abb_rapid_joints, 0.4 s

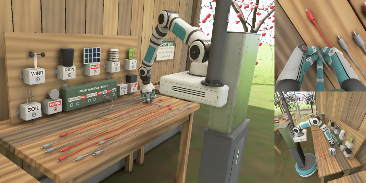R joints 25 58 91 139 -27 100, 568 -324 17, 1 -34 -94, -2 94 -34, 21, tips 0 -23 147, 14 -4 147, 9 14 145, -10 12 146, -14 -4 147. Torso joints 766. Base. Camera -370 1099 514, 58 -78 -25, -79 -60 6
MoveAbsJ [25.4,58.4,91.3,138.7,-27.1,100.0], vmax, fine, tool0;
g_MoveTo 21.3;
Set_thumb [0.0,-23.2,146.7];
Set_index [13.6,-4.5,147.2];
Set_middle [9.3,14.2,145.1];
Set_ring [-9.7,12.5,145.6];
Set_little [-14.2,-4.3,146.7];
Set_torso [765.6];
Set_base [0.0,0.0,0.0];

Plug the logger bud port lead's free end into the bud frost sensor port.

MoveAbsJ [25.2,57.7,92.0,136.4,-27.5,102.3], vmax, fine, tool0;
g_MoveTo 0.0;
Set_thumb [0.0,-6.3,137.7];
Set_index [-10.7,3.8,130.3];
Set_middle [-2.2,-3.2,132.8];
Set_ring [3.7,-4.6,132.2];
Set_little [9.4,3.1,130.4];
Set_base [0.2,0.0,0.0];
